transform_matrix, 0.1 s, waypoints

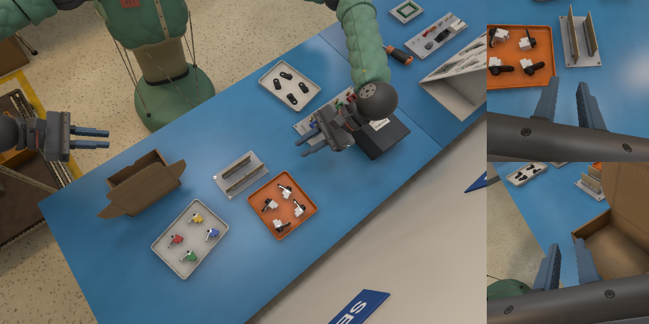R 727 -213 1053, 15 85 -50, 99 -17 0, 20. L 920 265 1022, -1 -71 -71, -100 2 0, 24. Base. Camera 1135 -14 1692, -33 16 -93, 37 93 3
right matrix: 0.081 0.986 0.149 0.727 0.493 -0.169 0.853 -0.213 0.866 0.005 -0.500 1.053; gripper: 0.020
left matrix: -0.013 -1.000 -0.014 0.920 -0.705 0.019 -0.709 0.265 0.709 0.000 -0.705 1.022; gripper: 0.024
base: 0.000 0.000 0.000

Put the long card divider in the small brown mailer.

right matrix: 0.081 0.986 0.149 0.727 0.494 -0.169 0.853 -0.213 0.866 0.004 -0.501 1.053
left matrix: -0.014 -1.000 -0.015 0.920 -0.704 0.021 -0.710 0.265 0.710 0.001 -0.704 1.022
base: 0.002 -0.026 0.021
